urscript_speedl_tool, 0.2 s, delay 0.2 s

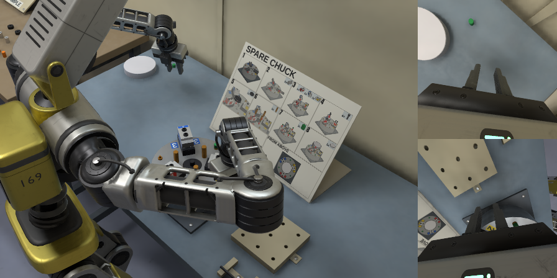R 55 929 808, 0 100 0, -87 0 -49, 26. L -125 955 1398, 12 95 28, 92 0 -39, 32. Base. Camera 1032, 0 68 74, 100 1 0

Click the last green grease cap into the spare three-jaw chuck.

speedl(in_tool([0.000, 0.000, 0.000, 0.00, 0.00, 0.00]), a=5) # right
rq_move(195) # right
speedl(in_tool([0.180, -0.107, 0.125, 0.08, 0.17, -0.21]), a=5) # left
rq_move(181) # left
set_base([0.000, 0.000, 0.00])
